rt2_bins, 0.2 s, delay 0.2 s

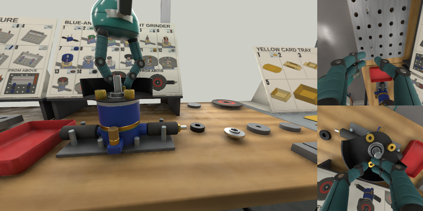R 458 43 131, 0 0 -100, -42 91 0, 6, tips 0 -12 146, 12 10 146, -12 11 147. L 372 452 195, 0 0 -100, 98 -17 0, 19, tips 0 19 145, 12 -18 146, -12 -18 147. Base. Head -6 16. Camera 190 -10 148, 96 -10 -27, -11 -99 0

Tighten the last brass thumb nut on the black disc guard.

0 128 128 132 127 129 85 245 128 128 128 128 128 128 128 128 128 128 128 128 128 128 128 216 128 128 128 128 128 128 128 128 128 128 128 128 128 128
